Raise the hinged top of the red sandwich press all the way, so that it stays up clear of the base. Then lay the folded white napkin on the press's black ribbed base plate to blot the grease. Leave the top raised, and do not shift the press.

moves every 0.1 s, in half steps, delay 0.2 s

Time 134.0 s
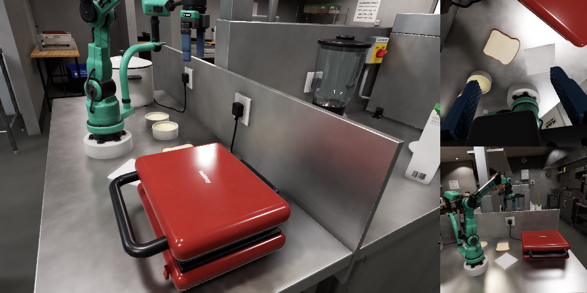C528 R484528418500600500471500404076

hold
R497504493500502500500
R490508482501504498497
R481514467502508497500
R470522453504512498491
R464532437505518496500
R456538423506522494492
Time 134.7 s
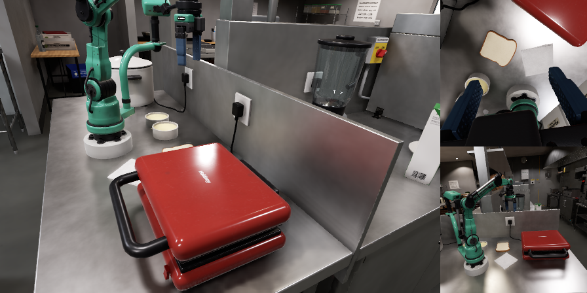C528 R480531412502600502465502406067

R452542418504526493500
R452542418504528493493
R453544419507528493500
R453546417507530493495
R453550417507532493500
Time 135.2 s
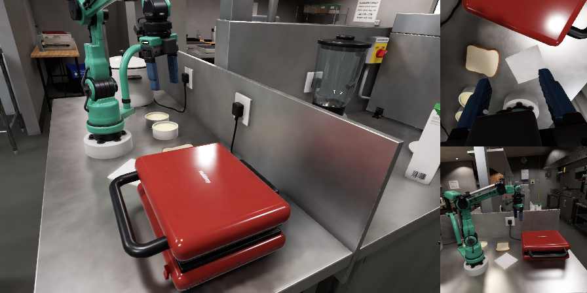C528 R468542391509599506445510417052

R455552420507530493500
R456554423507530493500
R456558423507530493500
R458564427504528493500
R462568432504526493500
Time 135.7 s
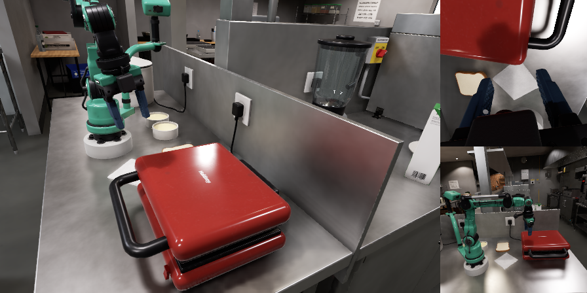C528 R456556369519598510425521437047

R469568443506522494500
R476566459505518496500
R484554476502514497500
R493538489501508498500
R498522496500504500500
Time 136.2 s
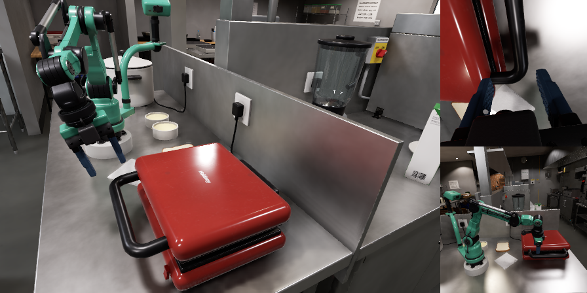C528 R448574356526596509416527453047

R500510500500502500500
hold
hold
hold
R501504498502500497500
R501510498505500492500
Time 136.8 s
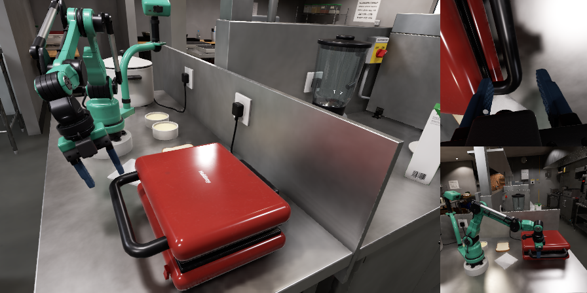C528 R448577356526596509415528455047

R504518498508500484500
R507524497511500479500
R511528497513498475500
R514532500515498472500
R517532503517500468500
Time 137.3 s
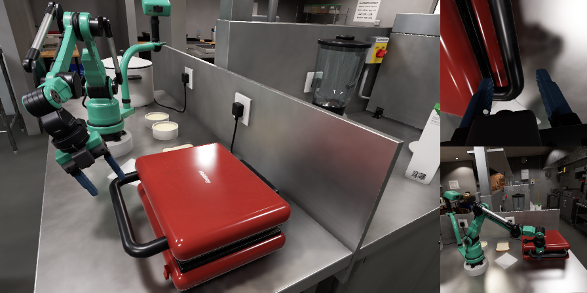C528 R450582355541590517421544458047

R518528509517500468500
R518524509515500472500
R516518508511500479473
R513512506508500486500
R510506504506500490500
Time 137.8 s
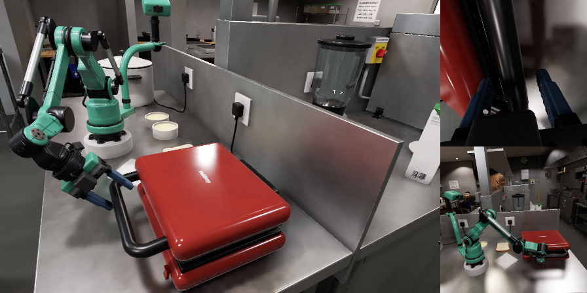C528 R454589357562573528436568465047

hold
hold
R502488501
R503474502498502499497
R506456501496506500500
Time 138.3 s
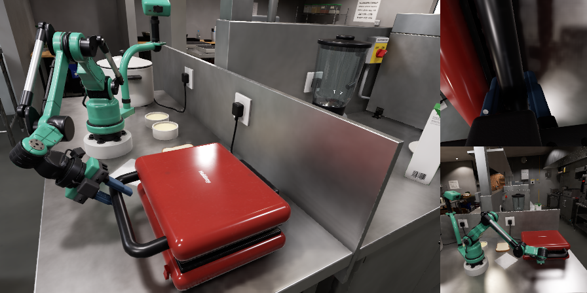C528 R455589357565570530439572467022

R508438503494506499500
R516420505492508497500
R521406508489510498500
R530400512488512497500
R537402516488512497500
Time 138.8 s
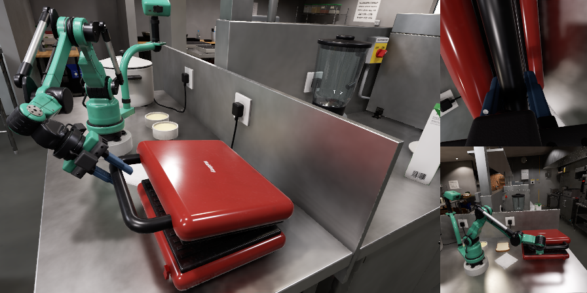C528 R458571358567571521437569466022

R546402521489510498500
R551406524490510496500
R560410528489510495508
R564416530488510497507
R571422534488510497500
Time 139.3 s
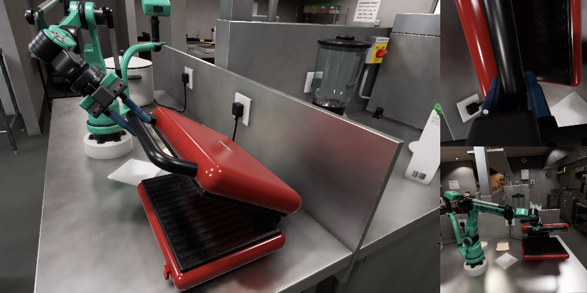C528 R469547363569572507434566464022

R574430536488510497500
R579436540488510497500
R582442542488510497500
R588448545488510497500
R591454547489510495500
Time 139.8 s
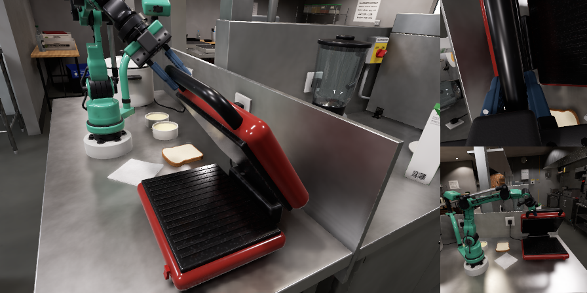C528 R488528373569572492431563463022

R589464546489508495500
R593470548488510497500
R593478548486510496500
R594484549486508496500
R586492547488508497500
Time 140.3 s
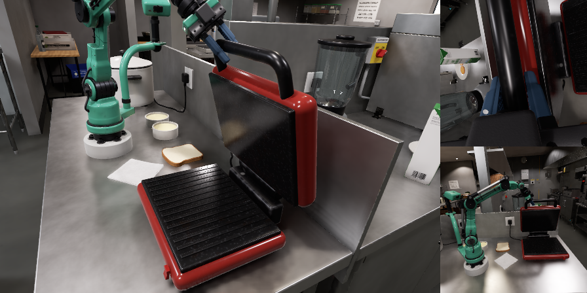C528 R512519384569568477429559462022

R580498542490506496500
R567502537492504497500
R553504528492504497500
R538504521
R525502516497502498524
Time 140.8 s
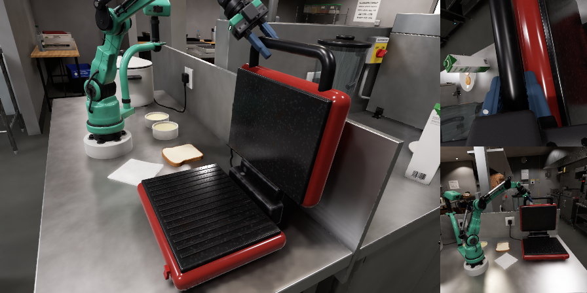C528 R531519394569565467427557462022

R514500508
R504500505
hold
hold
hold
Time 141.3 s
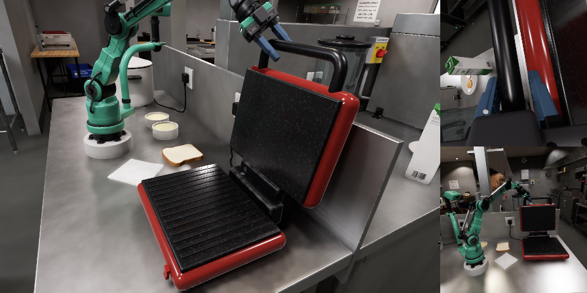C528 R535519396569564465427557462046

hold
hold
R491490504
R478480510
R461468518501500503500
R444460522502502504500
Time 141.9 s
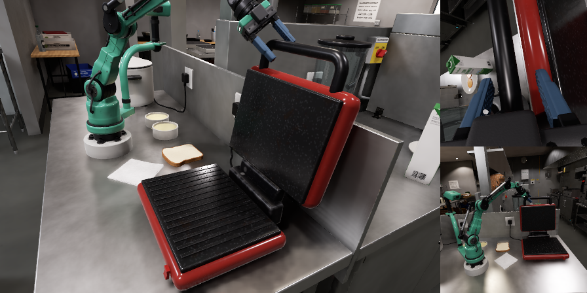C528 R533517397569564466428557461046

R420474519508506510500
R399496515514510516503
R397526511519512519500
R398550509521514520508
R405568509521516523500
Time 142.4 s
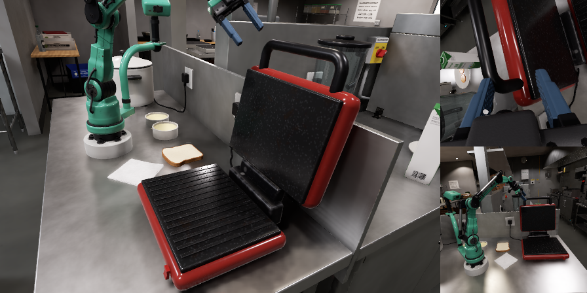C528 R511514402560574468420553471046

R410578512522516525504
R413584515524518526500
R417586517524518526500
R424586516524516526500
R427588516524516526500
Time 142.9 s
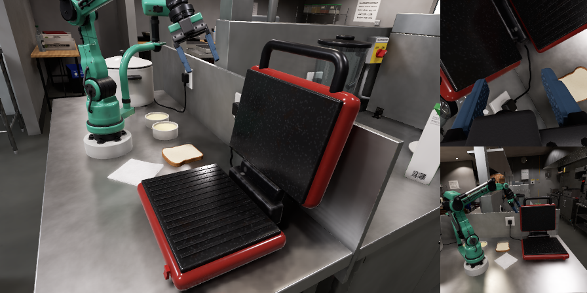C528 R487534405538590477407537494058

R427592518525518527500
R429592520525518525500
R432592519523516524500
R434592520522516525500
R436592519520514524500
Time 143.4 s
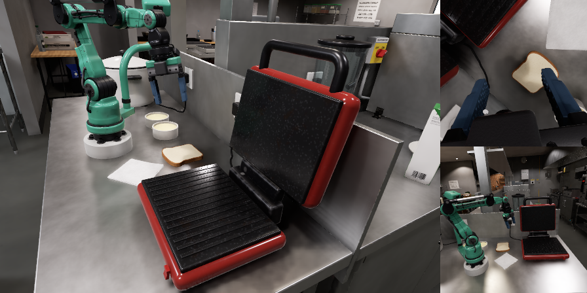C528 R468559410514599494402515514058

R441590520520514522500
R448580515517512518500
R458568511513510513500
R470548507508506510500
R481530505506504506500
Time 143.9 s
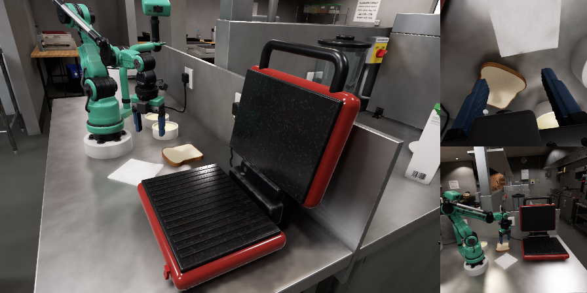C528 R453581415497599510404494526058

R492516502
hold
R500500500
hold
R500502500500500500481
R504508493
R509518485
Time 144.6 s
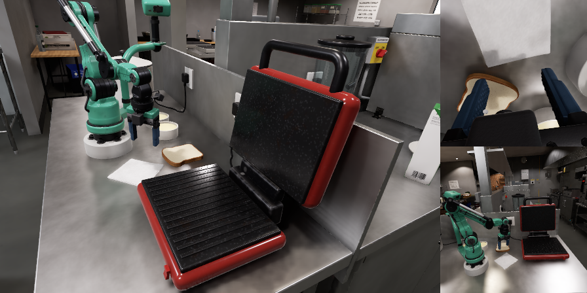C528 R451585415495599513404491528058

R513534475
R517548468
R517556468
R513554475499502502500
R509544485
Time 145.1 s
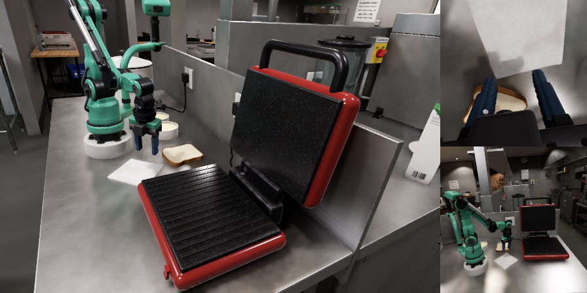C528 R454594410494599513404491528039

R505530492500500500500
R502520497
R501512498
R501508498
R501508498
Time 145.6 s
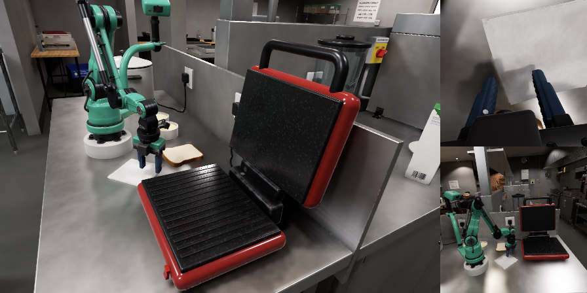C528 R455603407494599513405491529039

R501508498
R500506500
R500506500
R500506500
hold
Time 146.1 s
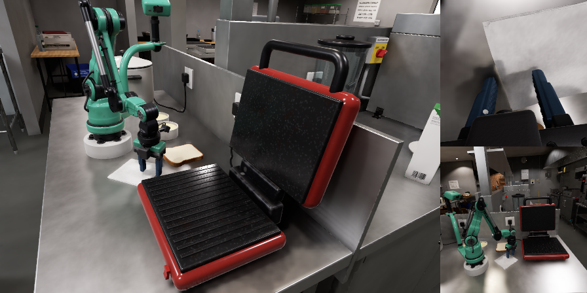C528 R456605406494599513405491529039

hold
R497502501
R493502503
R491502504
R491504504
R492504502
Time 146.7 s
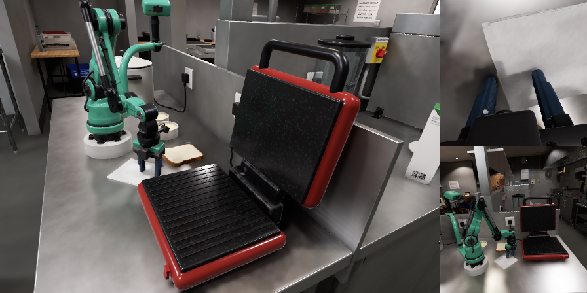C528 R455605407494599513405491528039

R492502502
R491504504
R492504502
R492502502
R491502504
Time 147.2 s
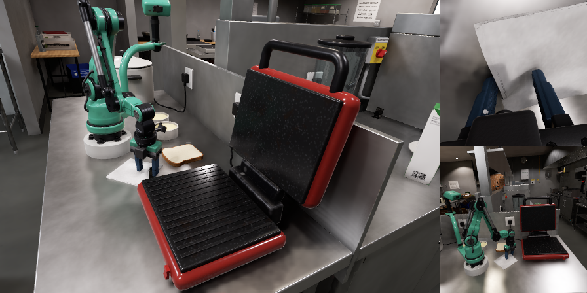C528 R453605407494599513405490529039

R491504504
R492504502
R500500500
R500500500
hold
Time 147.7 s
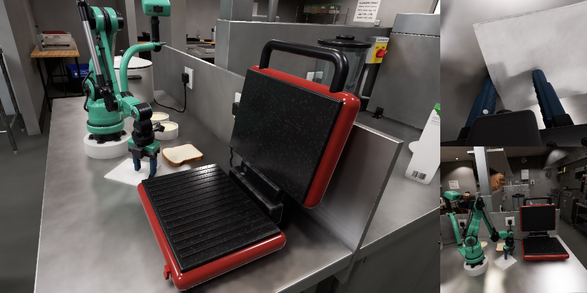C528 R451605408494599513405490529039

hold
hold
R497494501501500506500
R492486502504500509500
R489480503504500512500
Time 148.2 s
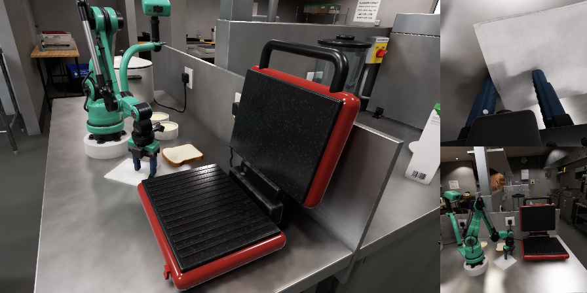C528 R451605408493599513405489529039

R488476504505500515500
R487472506505500519500
R485474505505500522500
R485480505507500523500
R483484504508500521500
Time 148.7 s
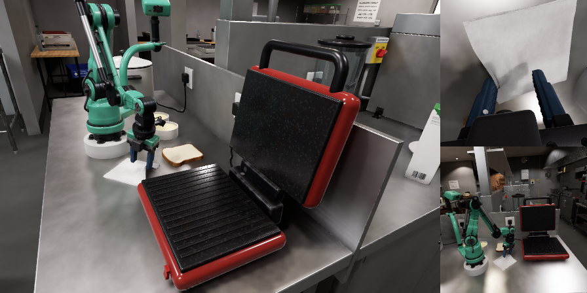C528 R448598409478596517408473528039

R485492505505500515500
R488502504502500508500
R493512503
R497518501500500500500
R498520499499500497500
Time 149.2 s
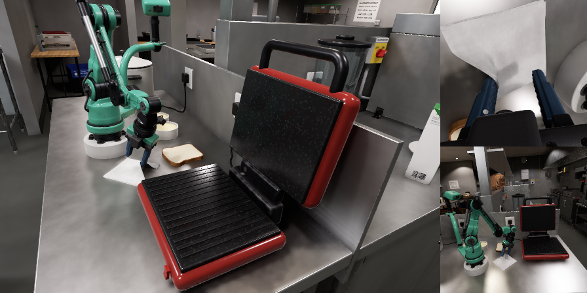C528 R444598410466592521412462527039

R498520499
hold
R500504500
hold
hold
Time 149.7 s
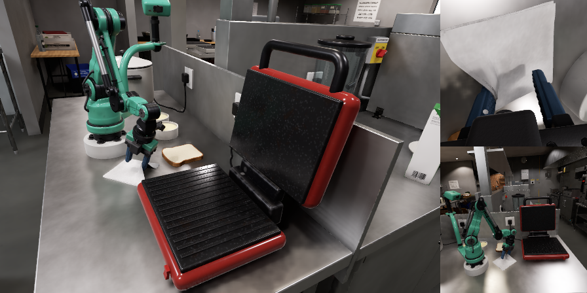C528 R444601410468592521411463527039

R500500500500500500461
hold
hold
hold
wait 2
R500498500
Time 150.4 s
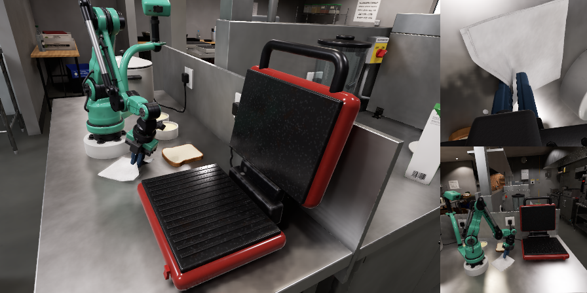C528 R444601410468592520411463527006

R500488500499500497500
R503476499499500494500
R504464498497500489500
R504456498495500485500
R507450497494500480500
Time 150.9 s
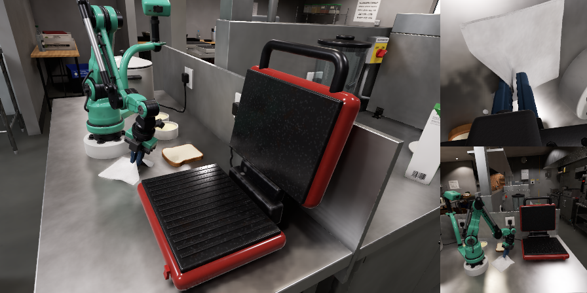C528 R445598410470593520410466527006

R508446495493500477500
R509444494493500477500
R510450492494500480500
R509460494495500485500
R507472497496500491500
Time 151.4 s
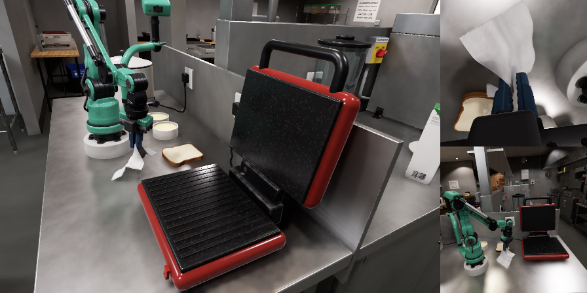C528 R446584408489598514405485528006

R504486498499500494500
R501496498
hold
hold
R500486500500496500500
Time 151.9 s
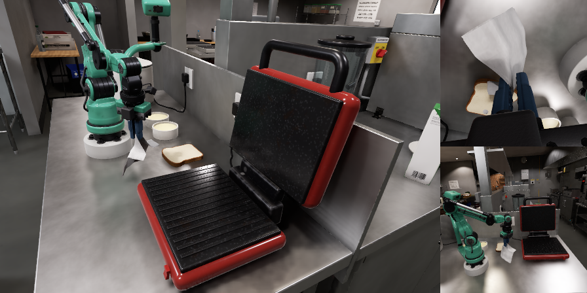C528 R448579407495599512405492529006

R501470498499492502500
R507450493498486503500
R516436482498480503500
R533432462500474504500
R551438444499468506500
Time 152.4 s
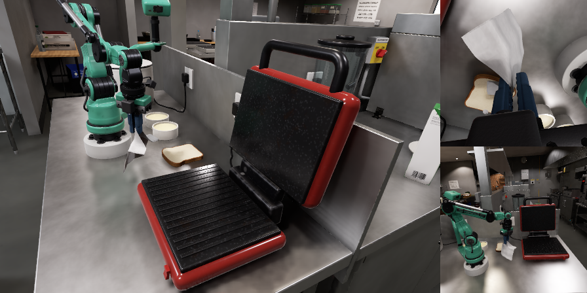C528 R449571406493599511403490521006

R561456432497464505500
R563472429497462505500
R565484425497462505500
R569494423497462505500
R569502423497462505500
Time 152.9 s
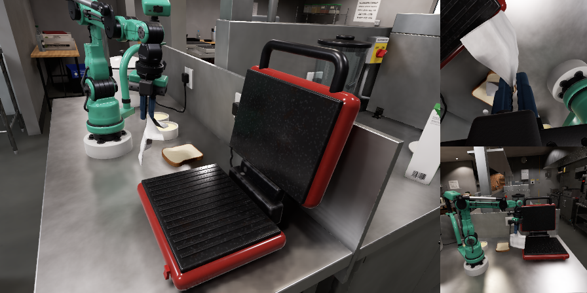C528 R463558390485599506402485490006

R572508422497464505500
R574516426497466505500
R573524435498470503500
R565536460499480502500
R556550485499490502500
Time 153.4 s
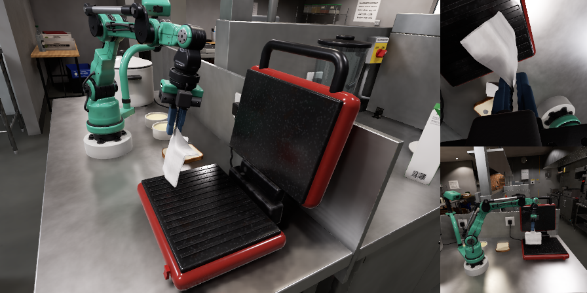C528 R482560370479598498411480460006

R552550504
R546544517
R540536520
R535534519
R530532516
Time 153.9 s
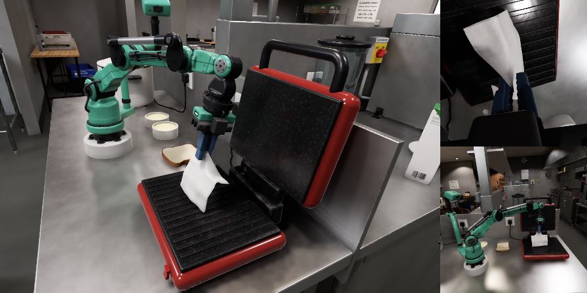C528 R496571369478597496414479454006

R523532512
R515530509
R508528505
R502524501
R495522497
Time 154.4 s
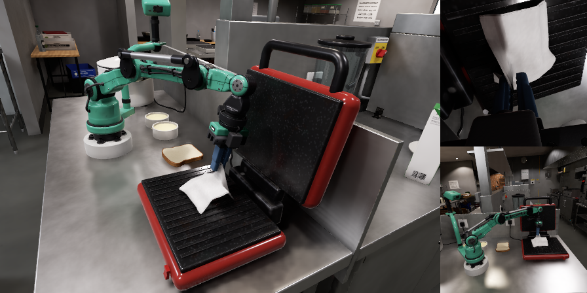C528 R502580372478597496414479454006

R490520494
R485516491
R482512491
R482510491
R489506495
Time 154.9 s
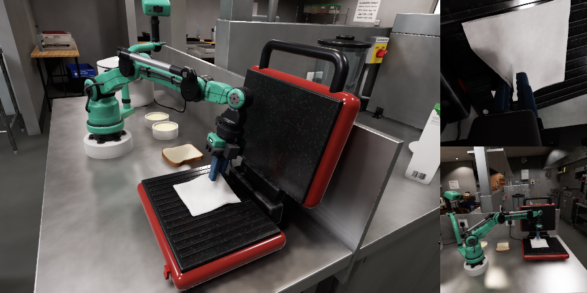C528 R500585371478598496414479454006

R495502497
hold
hold
R500500500500500500538
hold
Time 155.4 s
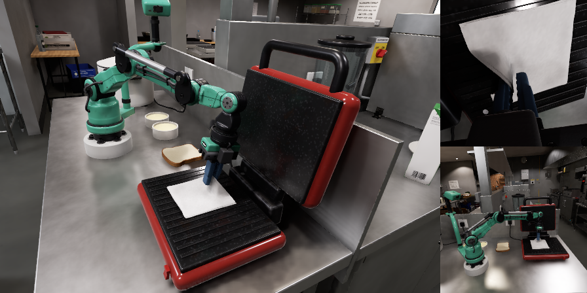C528 R498586370478597496414479454006

hold
hold
hold
hold
R500498500
R499488502
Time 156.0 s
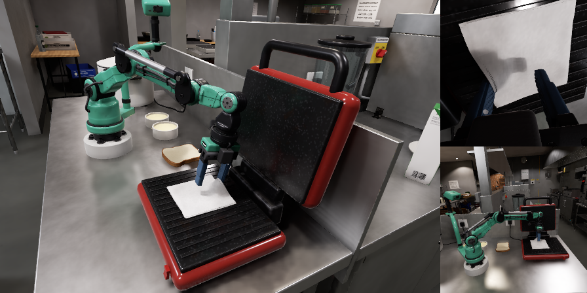C528 R498586370478597496414479454044

R498474503
R490456508
R482438514500500500514
R470426526
R456420536500500500529
